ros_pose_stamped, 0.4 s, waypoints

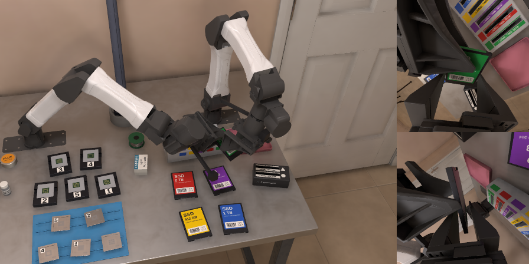R 273 270 125, -54 79 -29, -17 -44 -88, 27. L 298 285 122, 4 -29 -96, -59 76 -26, 69. Camera 1187 -56 1109, -68 19 -71, 22 97 4
right_pose: {position: {x: 0.2730, y: 0.2700, z: 0.1251}, orientation: {x: -0.799, y: -0.082, z: 0.286, w: 0.523}}
right_gripper: {position: 0.0272}
left_pose: {position: {x: 0.2984, y: 0.2853, z: 0.1220}, orientation: {x: 0.310, y: -0.939, z: 0.147, w: 0.025}}
left_gripper: {position: 0.0687}

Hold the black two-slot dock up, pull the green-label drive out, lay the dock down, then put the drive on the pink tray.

right_pose: {position: {x: 0.2768, y: 0.2638, z: 0.1279}, orientation: {x: -0.799, y: -0.084, z: 0.284, w: 0.524}}
left_pose: {position: {x: 0.2950, y: 0.2888, z: 0.1188}, orientation: {x: 0.316, y: -0.938, z: 0.141, w: 0.025}}
left_gripper: {position: 0.0587}
